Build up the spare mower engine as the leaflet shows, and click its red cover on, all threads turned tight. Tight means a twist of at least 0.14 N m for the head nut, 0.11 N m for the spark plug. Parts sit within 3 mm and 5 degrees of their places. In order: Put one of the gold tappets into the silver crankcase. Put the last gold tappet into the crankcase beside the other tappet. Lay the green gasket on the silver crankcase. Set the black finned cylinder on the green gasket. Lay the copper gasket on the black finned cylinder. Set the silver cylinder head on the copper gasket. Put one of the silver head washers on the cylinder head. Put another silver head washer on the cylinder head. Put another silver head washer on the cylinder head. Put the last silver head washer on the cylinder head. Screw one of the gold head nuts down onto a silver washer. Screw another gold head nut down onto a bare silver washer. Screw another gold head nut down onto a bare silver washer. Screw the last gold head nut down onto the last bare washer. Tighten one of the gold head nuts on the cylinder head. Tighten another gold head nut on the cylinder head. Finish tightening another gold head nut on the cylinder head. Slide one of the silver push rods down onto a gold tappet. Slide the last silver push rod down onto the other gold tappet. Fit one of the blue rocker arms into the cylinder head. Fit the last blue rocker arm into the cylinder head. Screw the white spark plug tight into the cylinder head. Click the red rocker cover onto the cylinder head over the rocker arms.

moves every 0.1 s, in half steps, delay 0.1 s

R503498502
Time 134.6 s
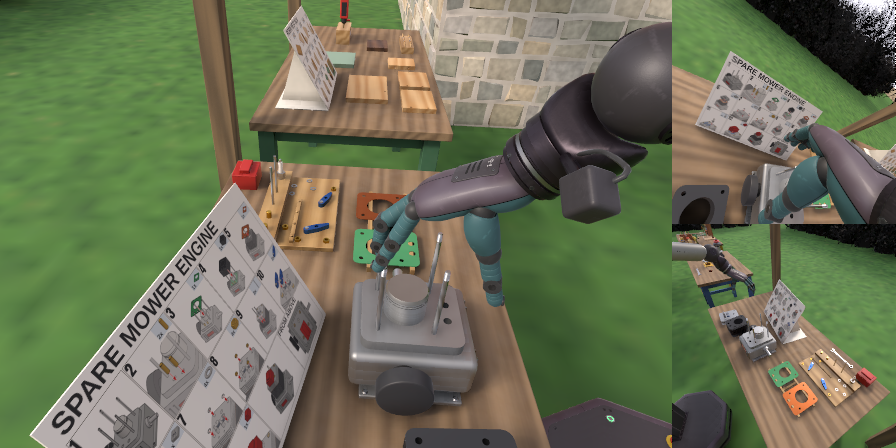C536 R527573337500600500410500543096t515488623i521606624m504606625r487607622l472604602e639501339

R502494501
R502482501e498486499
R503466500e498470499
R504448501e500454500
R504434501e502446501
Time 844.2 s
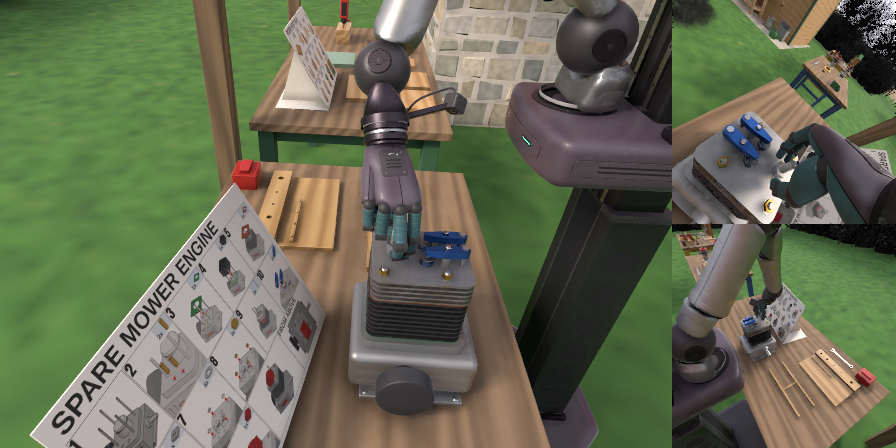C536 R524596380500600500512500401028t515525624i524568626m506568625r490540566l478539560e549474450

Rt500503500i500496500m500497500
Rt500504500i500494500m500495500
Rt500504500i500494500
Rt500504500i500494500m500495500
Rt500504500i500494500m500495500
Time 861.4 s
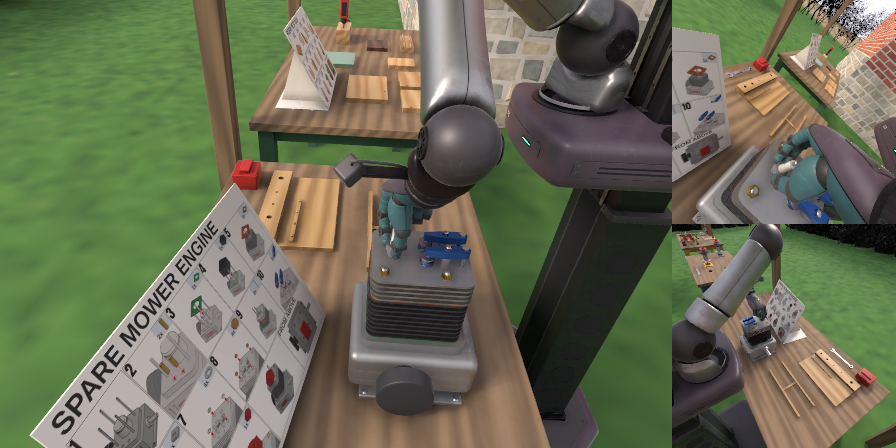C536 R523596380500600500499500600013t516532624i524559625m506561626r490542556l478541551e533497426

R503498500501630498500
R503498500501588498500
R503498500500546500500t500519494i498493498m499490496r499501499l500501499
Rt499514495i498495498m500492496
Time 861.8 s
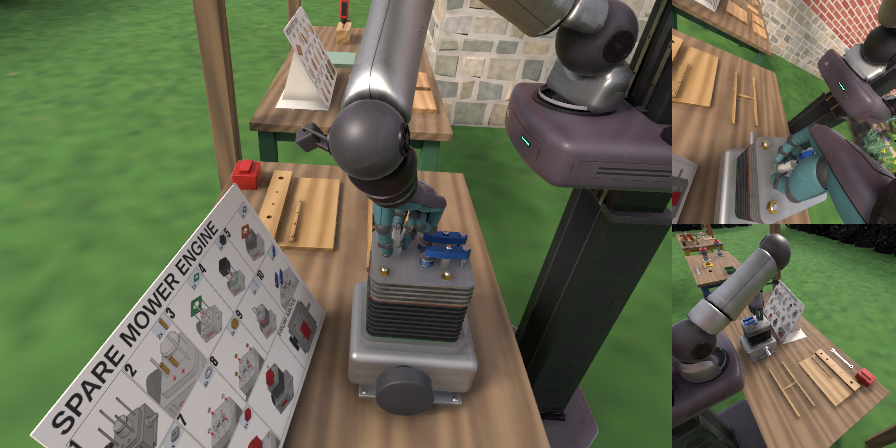C536 R523597380500600501566499575013t517532624i524560625m506561626r490542556l478541551e528503430

Rt499515495i498494498
Rt499517494i498493497m500491496
Rt499515495i499493498m499492497
Rt500506498i499497499m500496499
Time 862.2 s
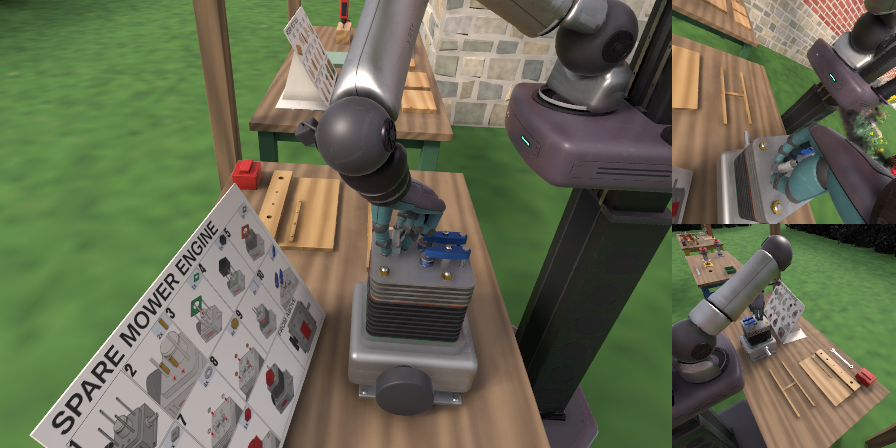C536 R523597380500600501571499570014t517532624i524561625m507561625r490543556l478542551e528503431

Rt500499500i500501500m500501500
Rt500497500i500503500m500503500
Rt500495500i500505500m500505500
Rt499494500i500507500m500506500r500499504l500499503
Rt498496500i499506500
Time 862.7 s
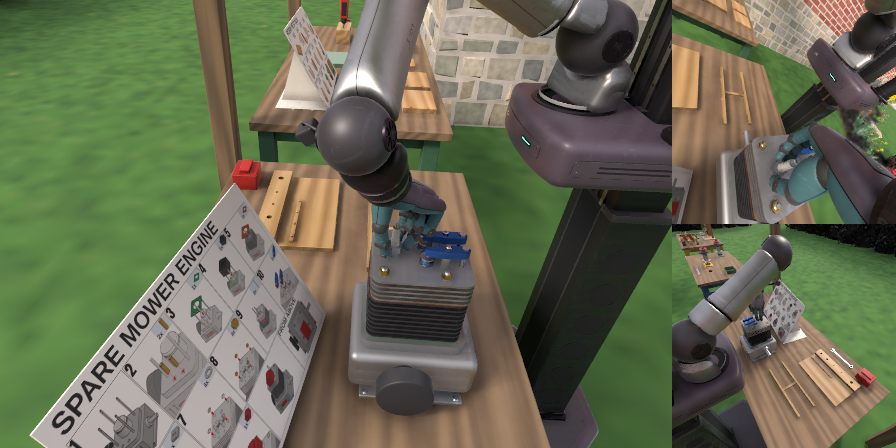C536 R524596380500600501571499570020t517529624i524564625m506564626r490543556l478542551e528503431

Rt498499500i500502500m500502500r500498507l501498506
R502500504500496500500r500499504l501499503
R502500504500464500500i500499500r500500504l500500503
R502500504500420500500r500500502l500500502
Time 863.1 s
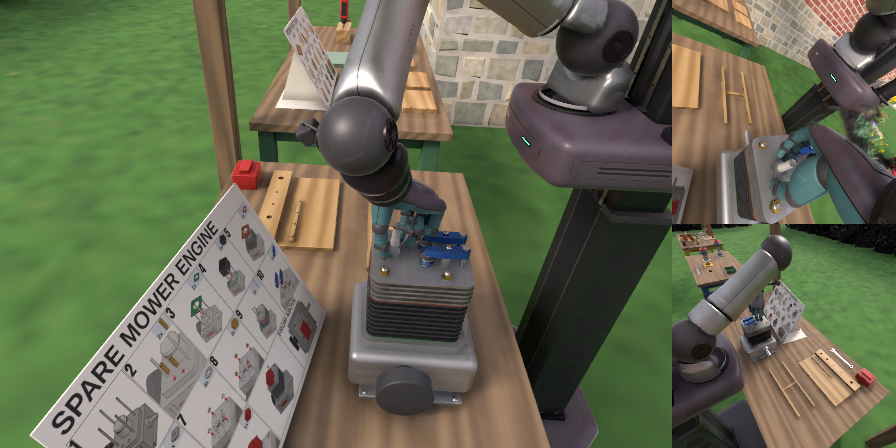C536 R524597380500600501570499571028t515525624i524568625m506568626r490541562l478540556e528503431

R502498501500382500500r500500502
R503498500500362500500r500500502
R502498501500356500500r500500502l501500501
R502498501500354500500
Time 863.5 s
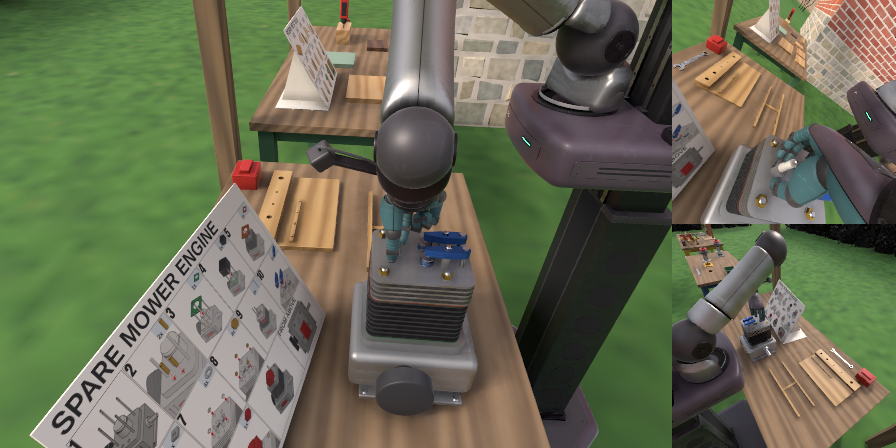C536 R524597380500600500516500599028t515525624i524568625m506568626r490541565l478540558e530501427

R502496501500354500500r500499501
R503496502502354501500l500499501e521454537
R503498502500354503500
R503498502499354502500
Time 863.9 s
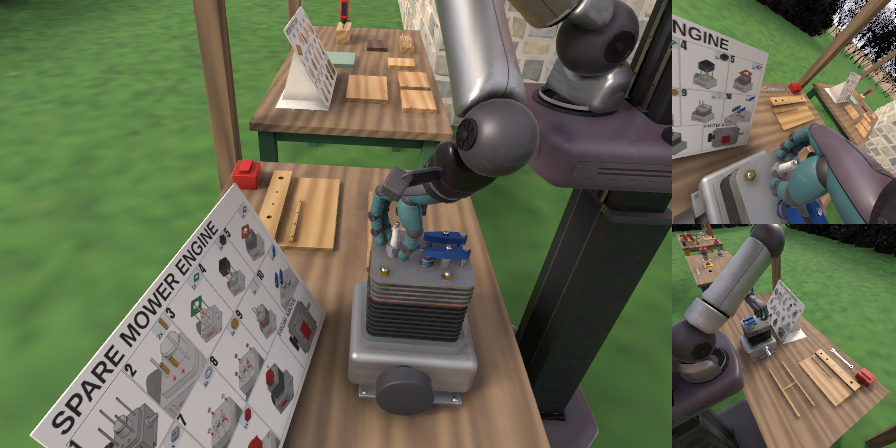C536 R523597380500600500440500580028t515525624i524568625m506568626r490540566l479539559e534494429

R503498502500354500500
R503498502500354500500e524458602
R504498501500354500500
R504498501499354502500
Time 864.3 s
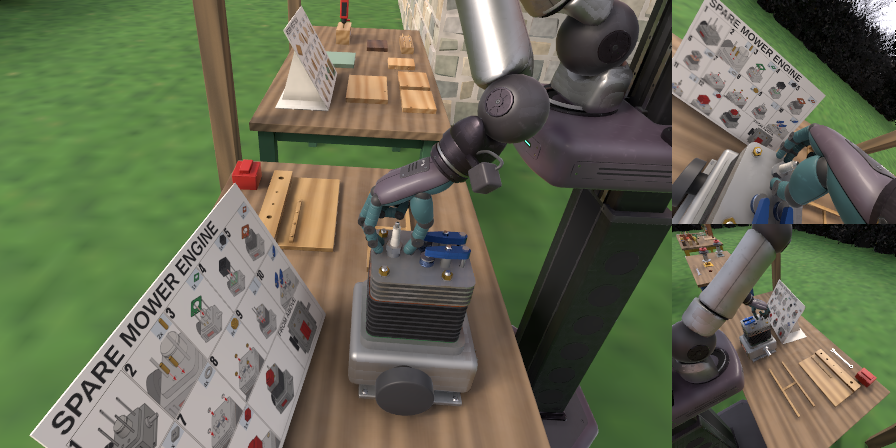C536 R523597380500600500401500511028t515525624i524568625m506568626r490540566l478539559e537486441

R505498503499354502500e533478621
R505498503499354502500
R504498505497358500500
R500498503497364500500
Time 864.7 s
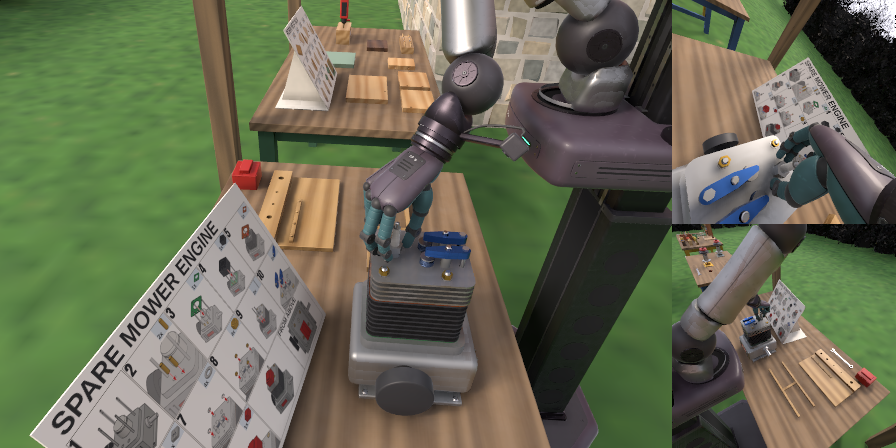C536 R524597380500600501424501436028t515525624i524568625m506568626r490540566l478539559e542482459

R499496502497366500500
R497494500497364500500
R497492505498384499500
R497494508500424497500
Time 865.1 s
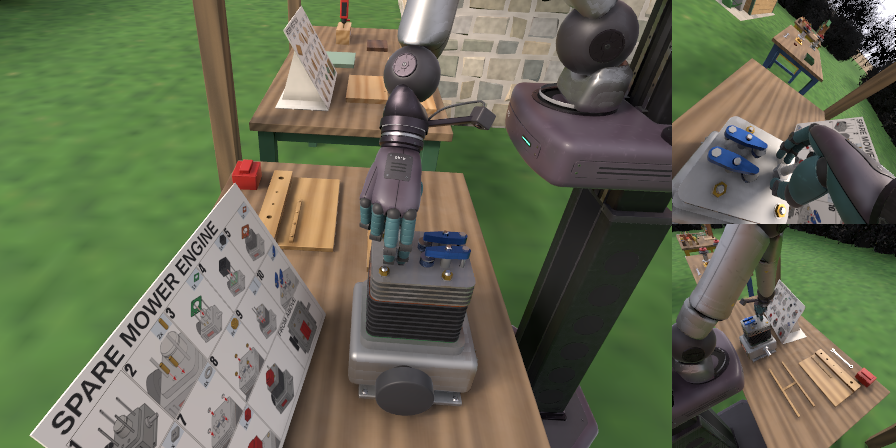C536 R524597379499600500489500401028t515525624i524568625m506568626r490540566l478539559e549474454

hold
hold
R500498503
hold
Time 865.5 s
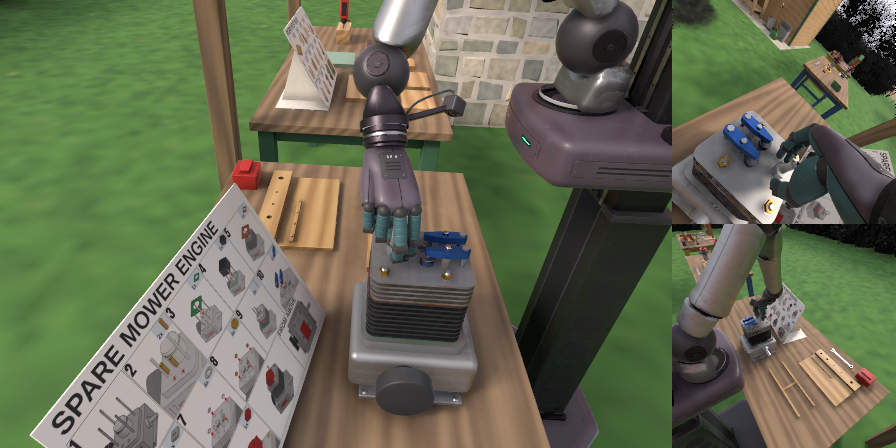C536 R524597380500600500513500401028t515525624i524568625m506568626r490540566l478539559e548474449

Rt500505500i500495500m500494500
hold
Rt500505500i500495500m500494500
Rt500504500i500495500m500494500
Rt500499500i500495500m500499499
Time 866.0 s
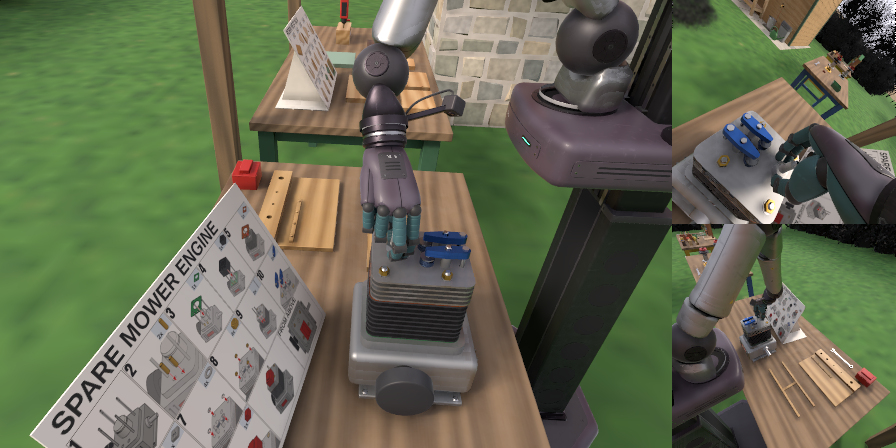C536 R524597380501600500513500401019t515529625i524564625m506563626r490540566l478539559e548474449

Rt500499500i500494500
Rt500506498i500498499m500495498
Rt501514496i499495497m499492497r500500497l501501498
R502498501499506502500t501516495i498494497m499491497
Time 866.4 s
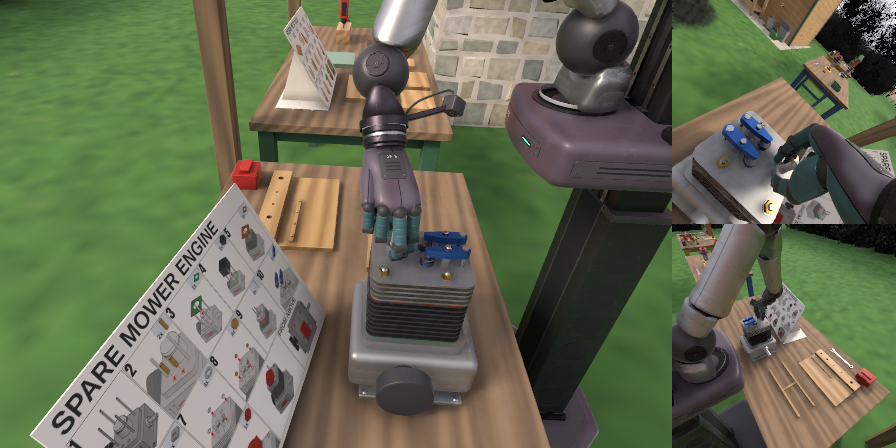C536 R524597380501600500512500401016t515530624i524560626m507562626r490540566l478539559e548474449

R502498501499544502500t501515496r500500497l501501497
R501498498499588502500r500500497
R502500501500616500500t500515496i499494498m500492497r500500497l500500498
R504500505503624500500t500518494i499494498m500492497r500500497l500500498e475536580
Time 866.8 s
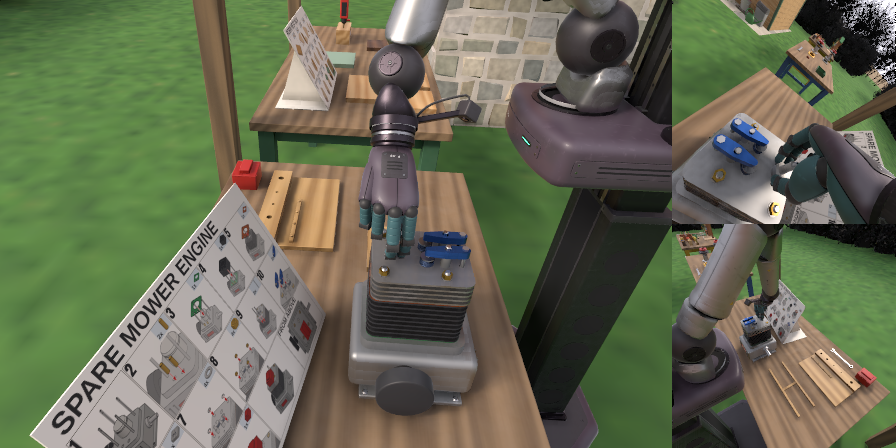C536 R523597379500600499486499401014t516530625i523559625m506560625r490540562l479540556e549474452

R503498507501630498500t500521493i499494498r500500497l500500498e467540547
R502498504500636500500t501521493i499493498m500490496l500501498
R500498503499642502500t500519494m500489495r500501497l500501498
R503498502499646502500i499492497l500501498e461528409
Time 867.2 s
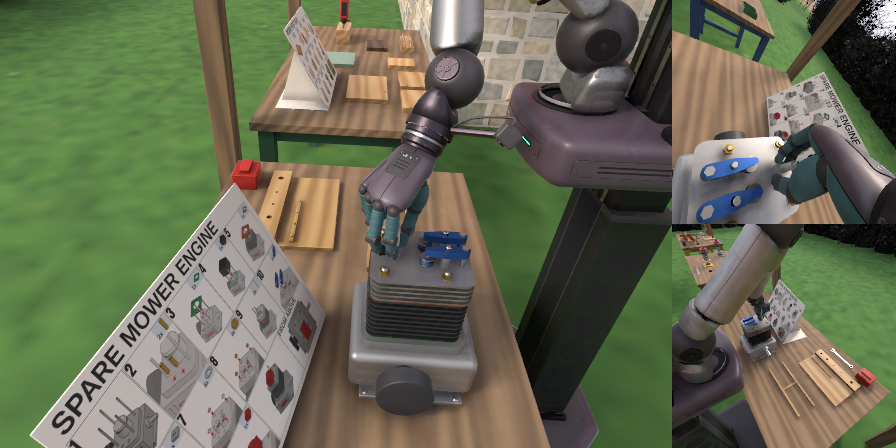C536 R523597380501600500431501428013t516531624i523560625m506561626r490540559l478540554e545479460

R503498502500648503500
R503498502502648501500
R505498503502648501500t501520493i498494498r500501499l500501499e471540384
R505498503502648501500
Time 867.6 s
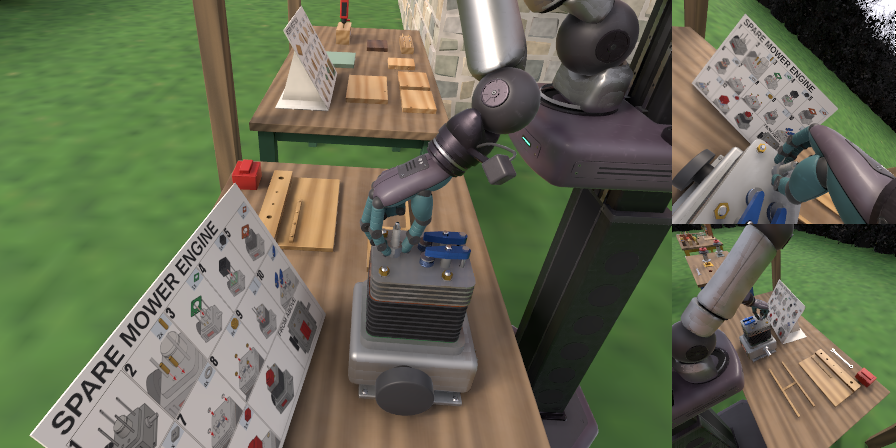C536 R523597380500600499401500510013t515531624i524558624m507561625r490541557l478541552e539483445

R505498503503648500500
R506498502503646500500r500502499
R506498502503646500500
R506498502501646498500
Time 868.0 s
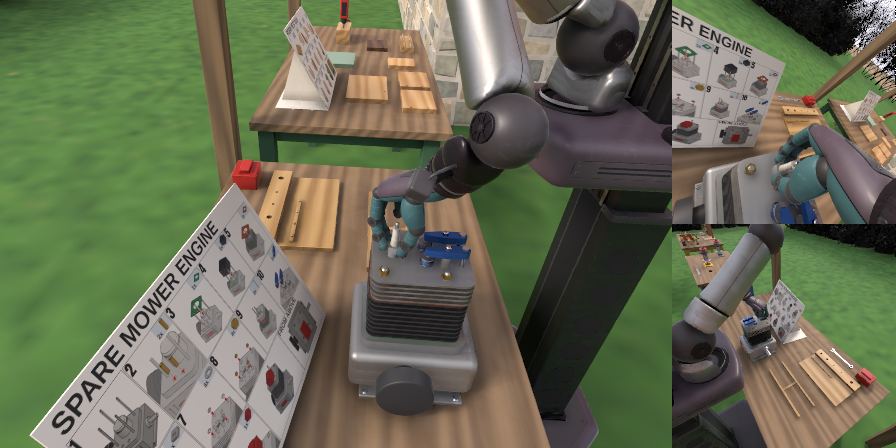C536 R523597380500600500439500580013t516531624i523559625m507561625r490542556l478542551e535491431

R506498502500646500500
R504498501500646500500
R504498501500644500500e472544515
R504498501500644497500t499519494e468546539
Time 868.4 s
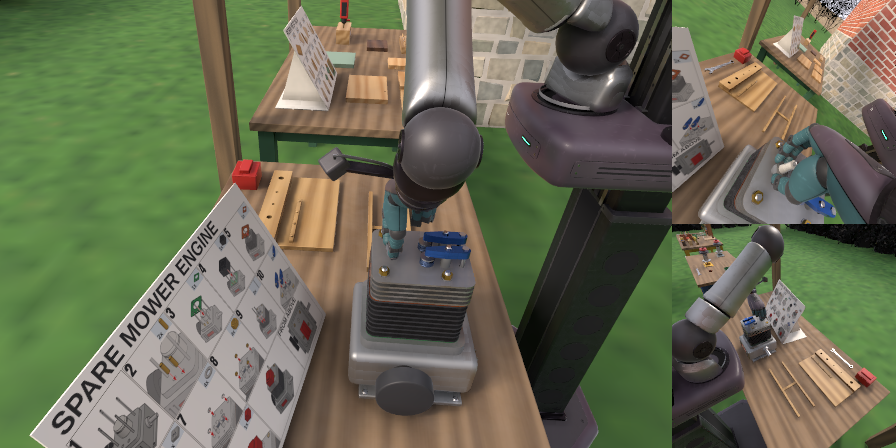C536 R523597380499600500516500599013t516532624i523560625m507561625r490543556l478542551e532498426

R504498501500618497500
R503498500500574497500t498513496i500496498m499491496
R504498498500534500500i500496499
Rt498513496
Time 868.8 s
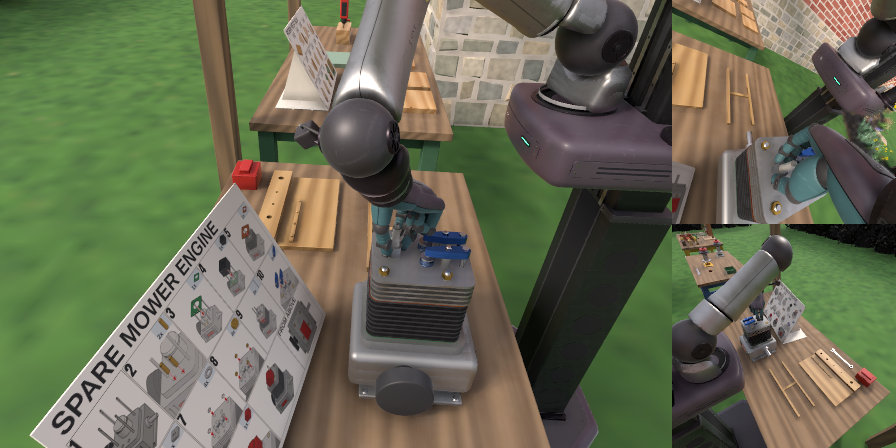C536 R523597380501600501569499572014t516531624i524560625m506561625r490543556l478542551e528503431

Rt498515495i499495498m500490495
Rt498517495i498493498m500489495
Rt498513496i499495498m500492496
Rt499504499i500499500m499497499
Rt500498500i500501500m499501500
Rt500496500i500504500m499503500
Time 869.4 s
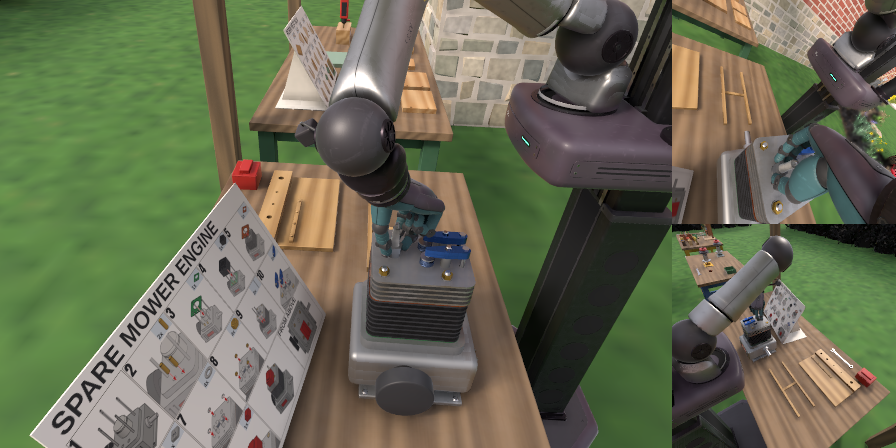C536 R523597380500600501571499570014t516532624i524560625m507562625r490543556l478542551e528504431

Rt499494500i500506500m500506500
Rt499494500i499507500m500506500r500499502l500500503
Rt499498500i499506500m500504500r500498506l501498505
Ri499502500m500501500r500498504l501497506
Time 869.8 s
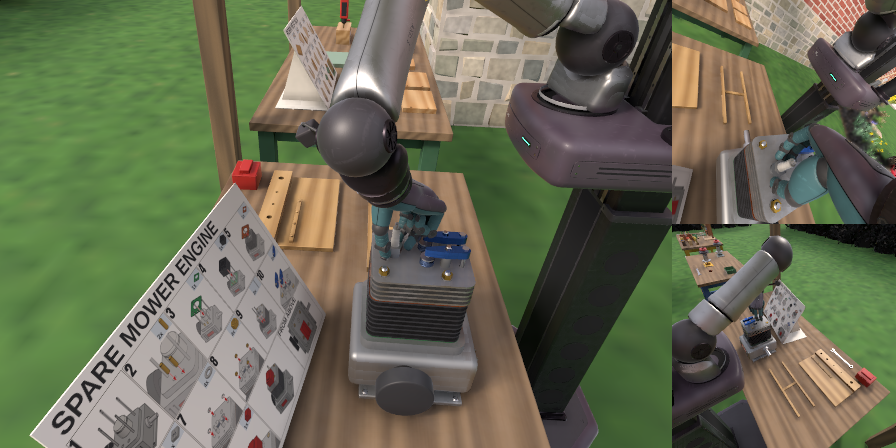C536 R524597379500600500571499570026t516526624i524566625m506567626r490543556l478542552e528504431

R501498506500490500500r500498506l500499503
R502498504500450500500i500499500r500499505l500500502
R502498504500408500500l500500502
R504498501500374500500
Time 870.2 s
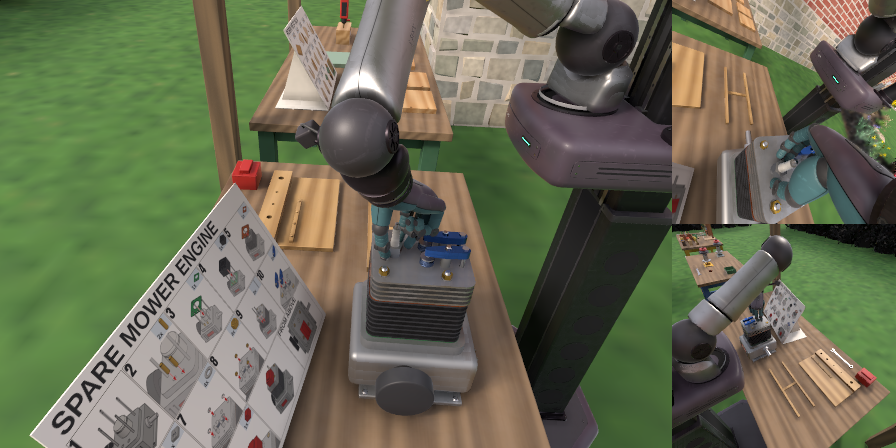C536 R523597380500600500569499572028t515526624i523569625m506568626r490540562l478540557e528503431

R503498500500360500500r500500501
R502498501500356500500
R502498501502356501500l501500501
R502498501500354503500e520458524
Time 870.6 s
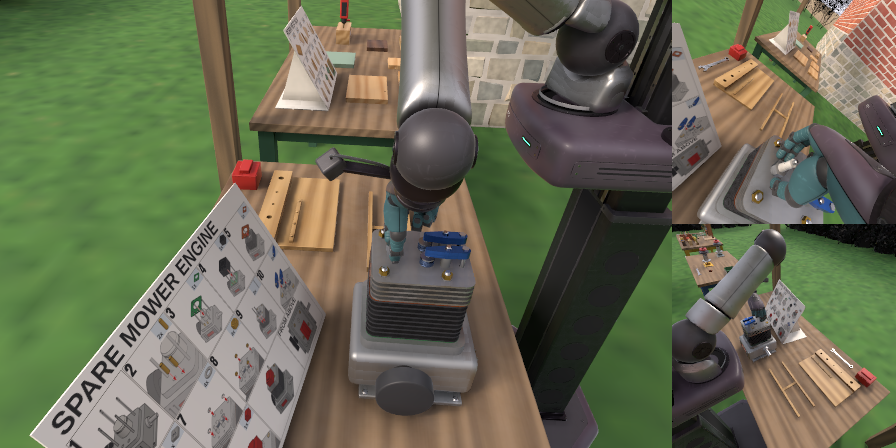C536 R524597380500600500510500600027t515526624i524568625m506568626r490540566l478540559e531499427

R502498501500354503500l501499501
R503498502500354500500
R504496501500354500500
R504496501500354500500
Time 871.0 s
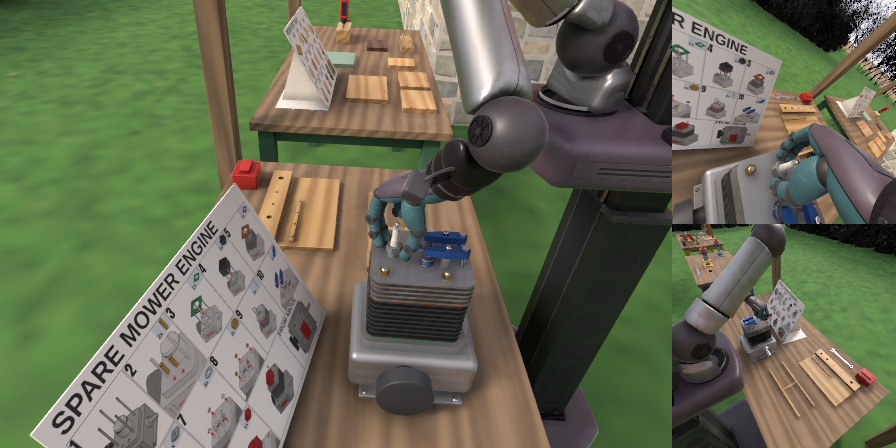C536 R523597380500600500428500569027t515526624i524568625m506568626r490540566l479539560e534492432

R504498501499354502500e524460605
R505498503499354502500
R505498503499354502500e527476624
R505498503500354500500
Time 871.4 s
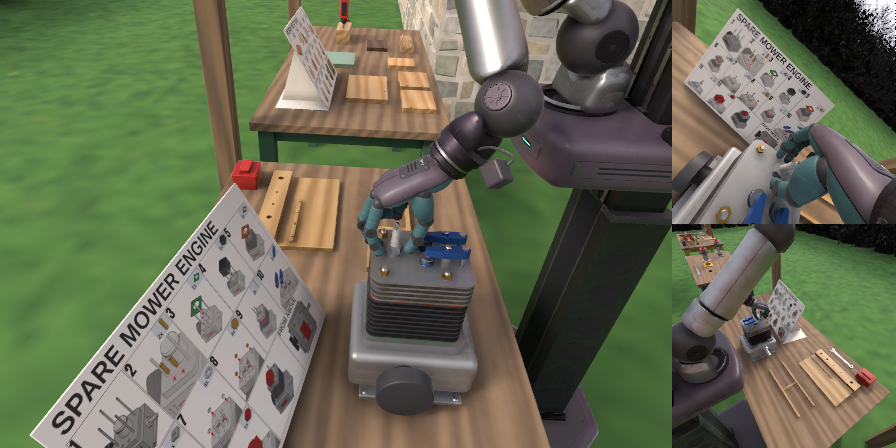C536 R523597380500600500400500495027t515526624i524568625m506568626r490540566l479539560e538485447

R505498503500356500500
R502498504499362502500
R500498503497366500500
R497496500496366499500
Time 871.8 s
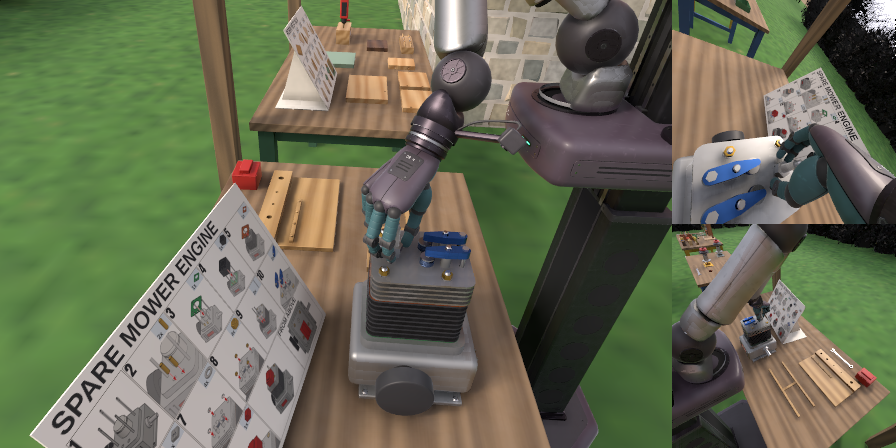C536 R524597380500600501434501425027t515526624i524568625m506568626r490540566l479539560e544480461

R497494500496366499500
R497492505498396499500
R497494508500436500500
R497496508
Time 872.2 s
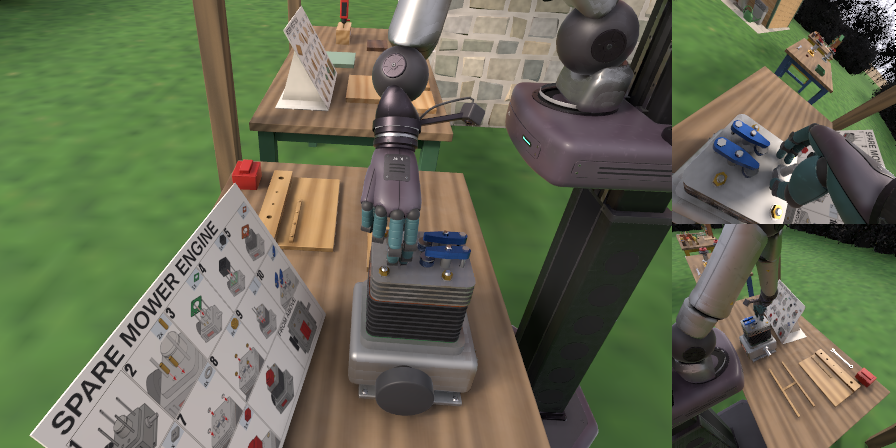C536 R524597379500600500500500400028t516525624i524568625m506568626r490540566l479539560e549474451

hold
hold
hold
Rt500505500i500496500m500495500
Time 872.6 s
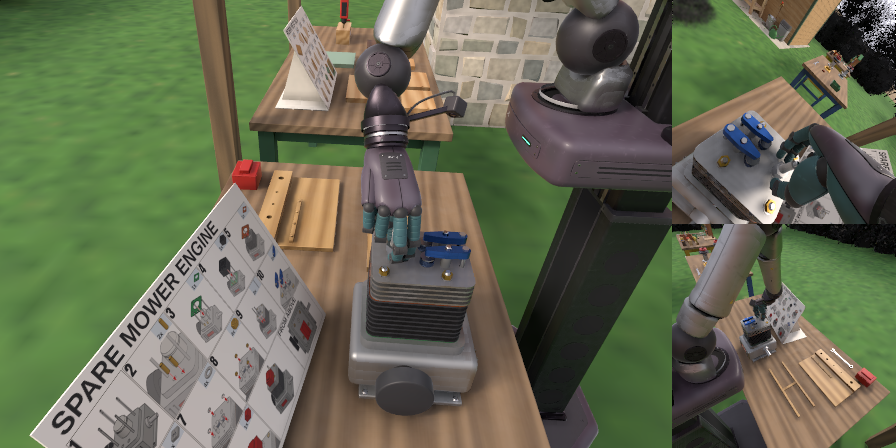C536 R524597380500600500512500401028t515525624i524568625m506568626r490540566l479539560e548474449

hold
Ri500495500m500494500
Rt500504500i500495500m500494500
Rt500499500i500495500m500494500
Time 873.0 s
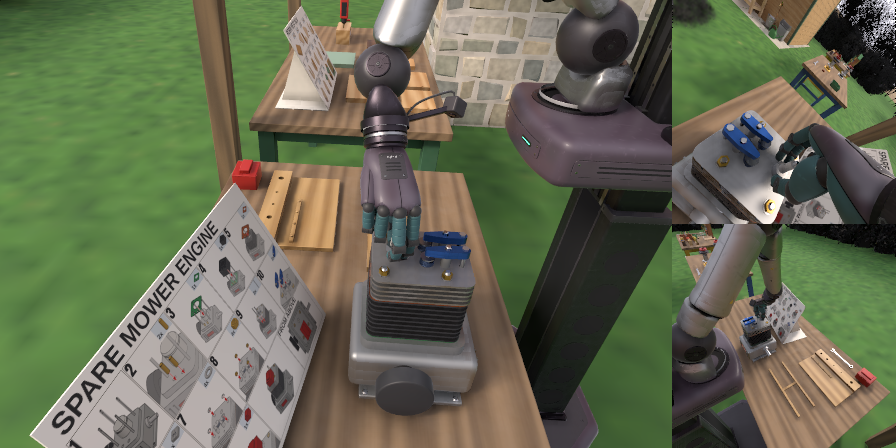C536 R524597380500600500512500401019t515529624i524564625m506563626r490540566l479539560e548474449

Ri500495500m500500499
Rt500504499i500499500m500497499
Rt501514496i499497498m500494497r500500498l500501498
Rt501517495i499495498m500492497r500500497l500500497
Rt501515496i499494498
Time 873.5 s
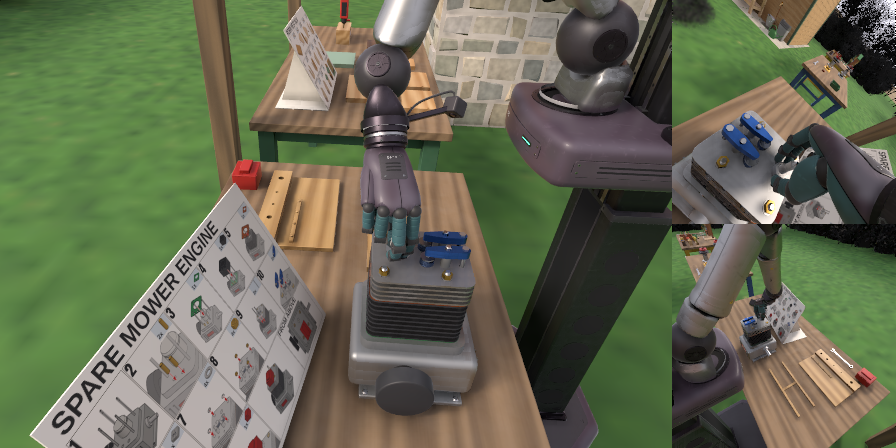C536 R523597380500600500512500401016t516530624i524561626m506562626r490540566l479539559e548474449

R502498501500516500500r500500497l501500497
R503498500498554499500r500500497
R503498500498592499500m500492497l501501498
R503500502500616500500t501515495r500500497l500500498
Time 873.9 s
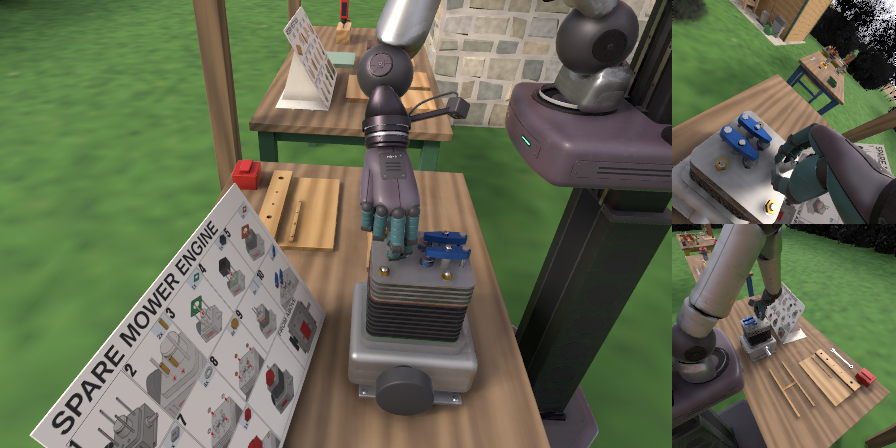C536 R523597380500600500503500400015t516531624i524560625m506561626r491540562l479539556e549474450

R502500504503624500500t501518494i499494498m499492496l500500498e465552588
R504498505503628500500t501521493r500501497l500500498
R502498504500632500500i499493497m499490495l500501498
R503498502499636502500m500490496
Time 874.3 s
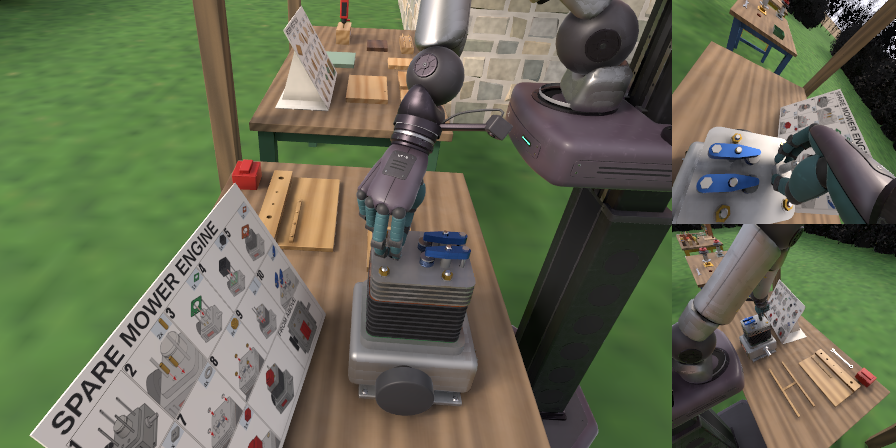C536 R523597380501600500442501419014t516531624i524560625m506561625r491540559l479540553e545480462

R502498501499638502500t502519494r499501499l500501499
R503498502500636503500e465526387
R503496502500626503500t507519494r499501499l500501499
R504496501503590502500t510519494r500501499
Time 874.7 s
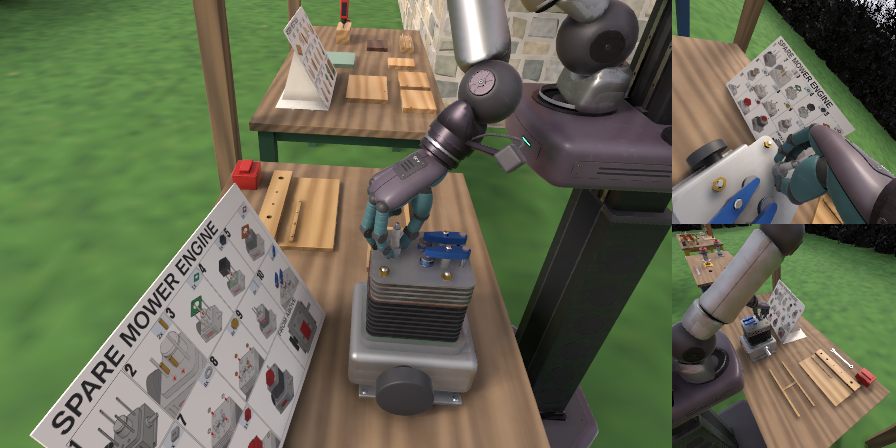C536 R523597380501600499402501480012t510532624i524559624m506560625r490541557l479541552e538485452

R504498501502552501500
Rt513519494i498493498m499490495r500502499
hold
hold
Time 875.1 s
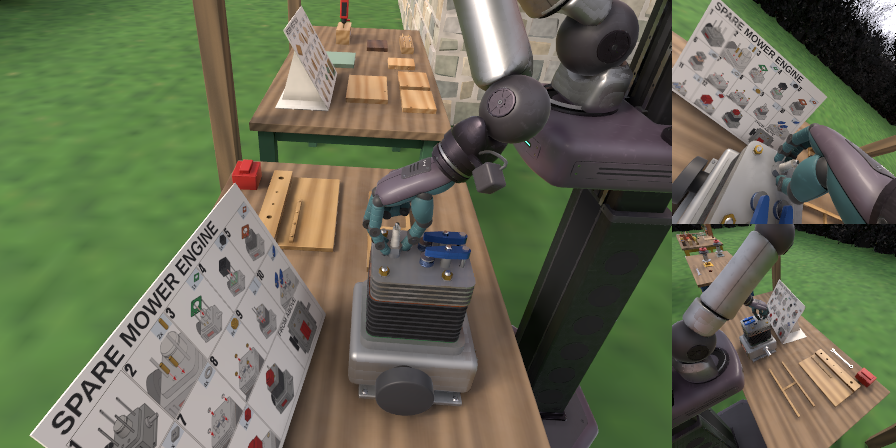C536 R523597380500600500402500519012t509533623i525559624m506561625r490542556l478542551e536488442

R502498501500504500500t514518494i497492497
R502498501500528500500
R502498501500550500500t515519493m500489495
R502498501500548500500
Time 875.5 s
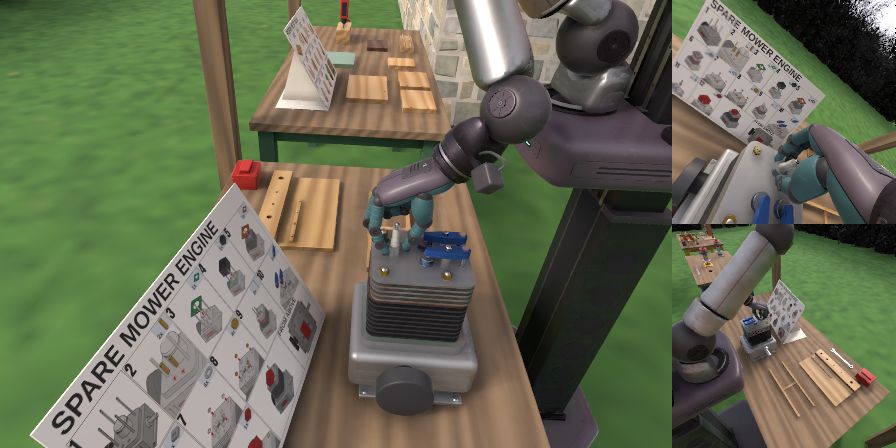C536 R524597380500600500403500523012t510533623i524560625m506561625r490543556l478542551e536488442

hold
R503498502500514500500
hold
hold
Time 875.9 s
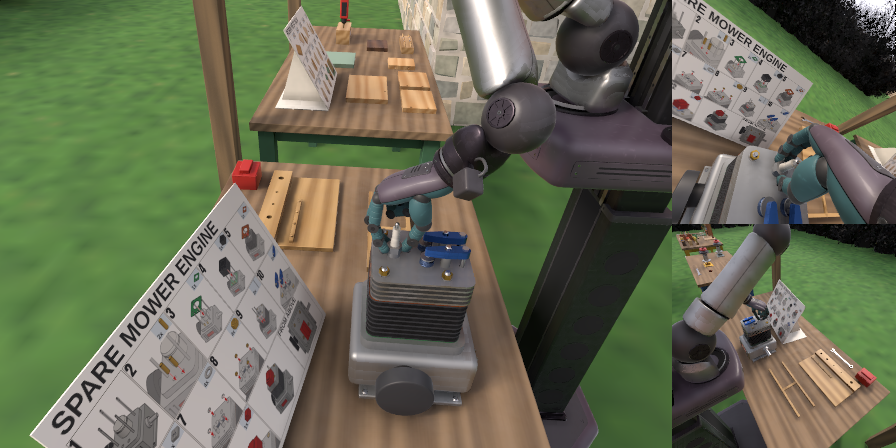C536 R523597380500600500409500541012t508533623i524559624m507561625r490543556l478542551e535489437

hold
R502498501500526500500
R502498501500546500500e488520475
R502498501500546500500i498491497m498487495
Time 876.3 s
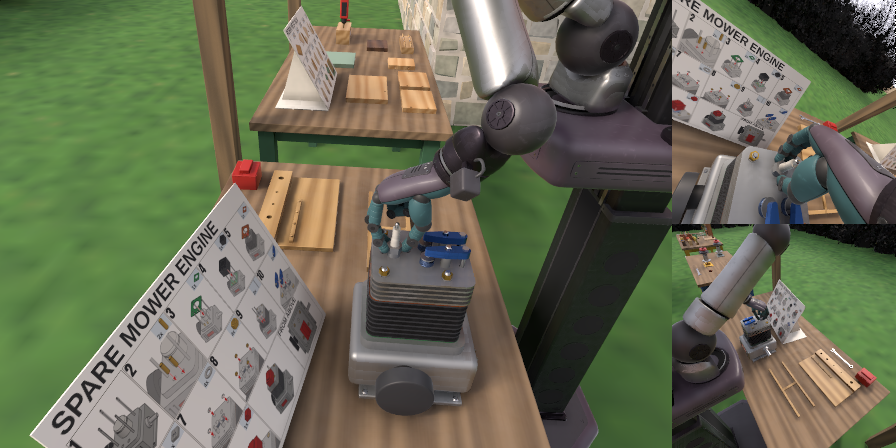C536 R523597380500600500410500544012t508533623i524559624m507562625r490543556l478542551e535490437

hold
hold
R505498506
Rt510519494i498494498m499486494
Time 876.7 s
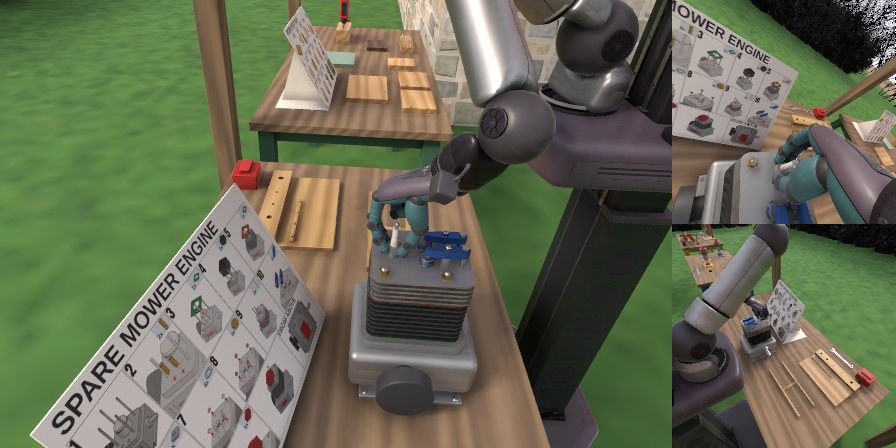C536 R523597379499600500420500560012t515533624i524558624m506563626r490543556l478542551e534492434

hold
Rt505510497i499497499m500492497
Rt499500500i500499500m501500500
Rt499498500i500502500m500502500
Rt500496500i500504500m500504500
Rt500494500i500507500m500505499r500499502l500499501
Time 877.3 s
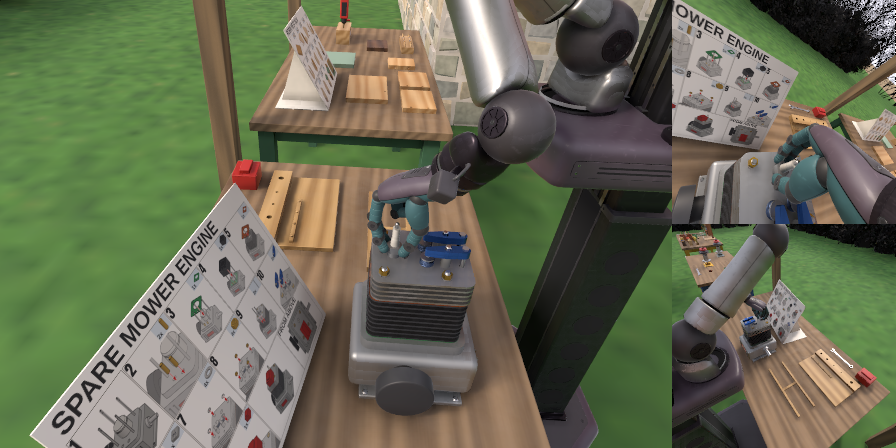C536 R523597379499600500420500560014t515532624i524558625m506564627r490543556l478542551e534492434

Ri499508500r500496504l501497503
Ri499507500m500501499r500499505l500498505
Ri499504500r500499503l500499503
Ri500500501r500501505l500500502
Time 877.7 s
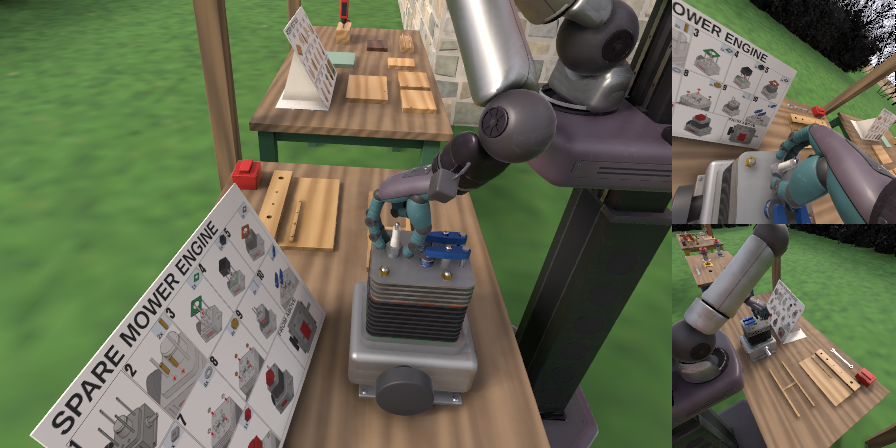C536 R524597380500600500421500561027t515526624i524568625m506569626r490540559l479539554e534492434

Rl500501503
hold
Rr500500502
Rl501500501
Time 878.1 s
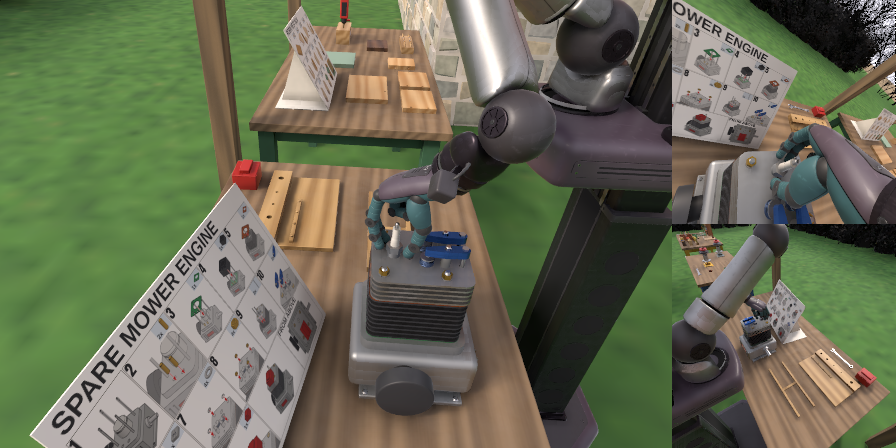C536 R524597380500600500421500561027t515525624i524568626m506568625r490541564l478540558e534492434

Rr500499501
R502496501r500499501
R502488501l500499501
R502474501
R502452501
R503432502
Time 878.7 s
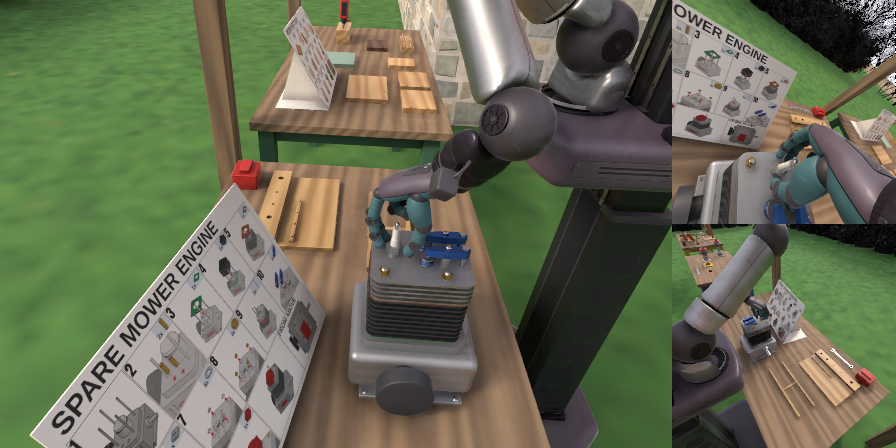C536 R524596380500600500420500561027t515525624i524568626m506568625r490540566l479539559e534491434

R503422502
R502428504
R502448501
hold
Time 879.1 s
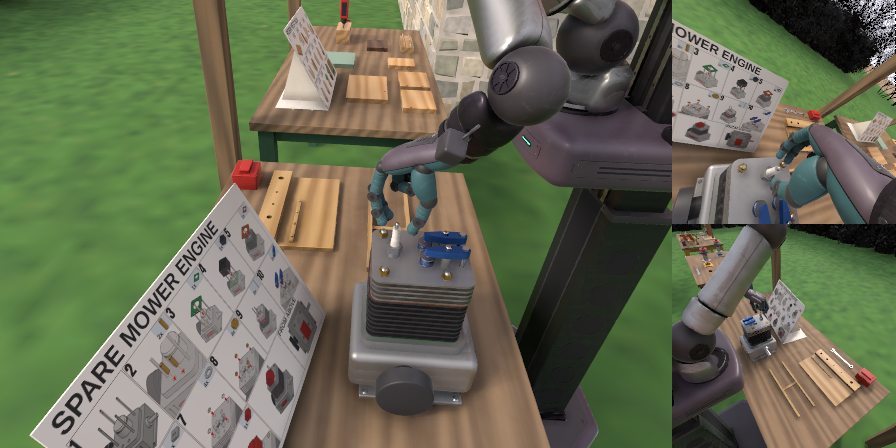C536 R524586380500600500420500561027t515525624i524568626m506568625r490540566l478539559e539484438

hold
hold
hold
Ri500501500
Rt500496501i500506501m500502501r500500501
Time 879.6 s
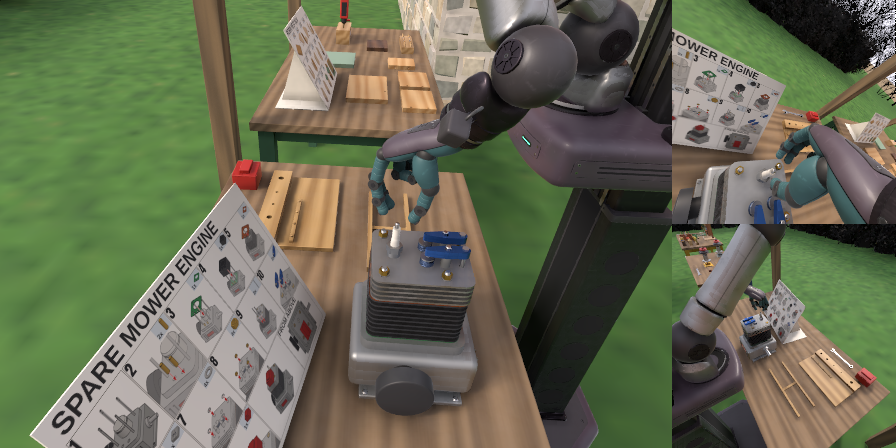C536 R524581380500600500421500561027t515525624i524568626m506568625r490540566l478539559e540482439

Rt500485502i500518502m500512502r500498512l501499504
Rt500472501i498529500m499525502r498508538l501501526
Rt500468498i497529497m498528500r497539553l497524546
Rt500476497i498520496m498526498r495565542l492559539
